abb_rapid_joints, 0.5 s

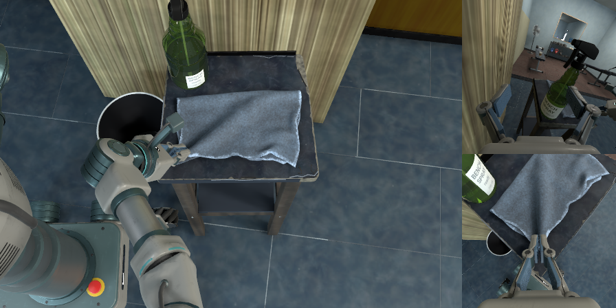R joints 107 -3 -107 119 -129 70 94, 363 170 796, 44 37 -82, 64 -76 0, 2. L joints -36 21 76 136 -66 50 -27, 292 486 958, 98 -21 -7, -18 -95 27, 96. Torso joints 221. Camera 464 -155 1717, 0 33 -95, 100 -3 -1
T_ROB_R: MoveAbsJ [106.6,-3.0,-106.9,118.8,-129.3,69.9,93.6], vmax, fine, tool0;
T_ROB_R: g_MoveTo 1.6;
T_ROB_L: MoveAbsJ [-36.0,21.1,76.2,136.0,-65.6,50.3,-27.2], vmax, fine, tool0;
T_ROB_L: g_MoveTo 96.0;
Set_torso [220.7];

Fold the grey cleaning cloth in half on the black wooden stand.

T_ROB_R: MoveAbsJ [106.3,-3.2,-107.2,119.2,-129.7,70.3,94.2], vmax, fine, tool0;
T_ROB_R: g_MoveTo 0.0;
